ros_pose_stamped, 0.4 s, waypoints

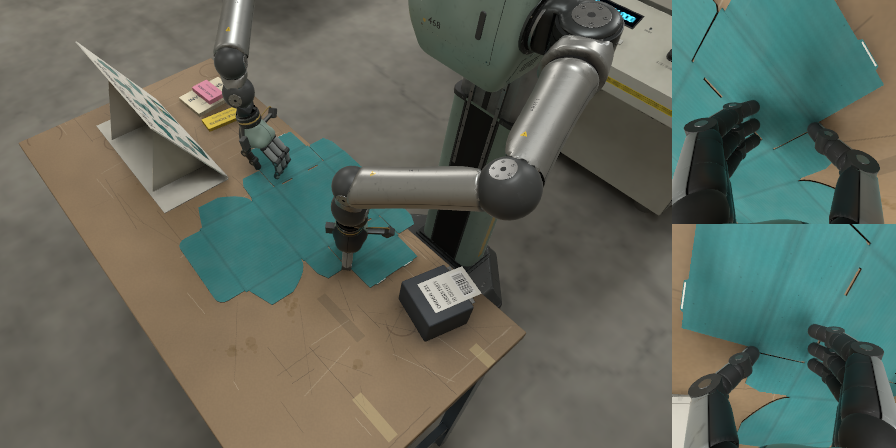R 456 -277 27, -11 23 -97, -42 87 25, 56, tips 0 -38 145, 23 35 147, 0 36 147, -23 36 147. L 465 68 27, -17 -17 -97, 72 65 -24, 55, tips 0 37 144, 23 -36 147, 0 -36 147, -23 -36 147. Base. Camera 956 595 1053, -40 -47 -79, -77 64 1
right_pose: {position: {x: 0.4562, y: -0.2768, z: 0.0273}, orientation: {x: 0.219, y: -0.968, z: -0.123, w: 0.027}}
right_gripper: {position: 0.0562}
right_thumb: {thumb_x: 0.0000, thumb_y: -0.0383, thumb_z: 0.1450}
right_index: {index_x: 0.0230, index_y: 0.0354, index_z: 0.1466}
right_middle: {middle_x: 0.0000, middle_y: 0.0356, middle_z: 0.1466}
right_ring: {ring_x: -0.0230, ring_y: 0.0356, ring_z: 0.1465}
left_pose: {position: {x: 0.4655, y: 0.0678, z: 0.0267}, orientation: {x: -0.402, y: -0.907, z: 0.113, w: 0.046}}
left_gripper: {position: 0.0550}
left_thumb: {thumb_x: 0.0000, thumb_y: 0.0369, thumb_z: 0.1444}
left_index: {index_x: 0.0230, index_y: -0.0358, index_z: 0.1466}
left_middle: {middle_x: 0.0000, middle_y: -0.0358, middle_z: 0.1466}
left_ring: {ring_x: -0.0230, ring_y: -0.0358, ring_z: 0.1466}
base: {forward: 0.0000, left: 0.0000, turn_left: 0.000}

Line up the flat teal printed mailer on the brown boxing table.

right_pose: {position: {x: 0.4301, y: -0.2849, z: 0.0238}, orientation: {x: 0.203, y: -0.970, z: -0.130, w: 0.031}}
right_gripper: {position: 0.0602}
right_thumb: {thumb_x: 0.0000, thumb_y: -0.0411, thumb_z: 0.1456}
right_index: {index_x: 0.0230, index_y: 0.0364, index_z: 0.1468}
right_middle: {middle_x: 0.0000, middle_y: 0.0366, middle_z: 0.1469}
right_ring: {ring_x: -0.0230, ring_y: 0.0365, ring_z: 0.1468}
left_pose: {position: {x: 0.4266, y: 0.0594, z: 0.0238}, orientation: {x: -0.385, y: -0.914, z: 0.115, w: 0.051}}
left_gripper: {position: 0.0564}
left_thumb: {thumb_x: 0.0000, thumb_y: 0.0375, thumb_z: 0.1449}
left_index: {index_x: 0.0230, index_y: -0.0356, index_z: 0.1465}
left_middle: {middle_x: 0.0000, middle_y: -0.0356, middle_z: 0.1465}
left_ring: {ring_x: -0.0230, ring_y: -0.0356, ring_z: 0.1465}
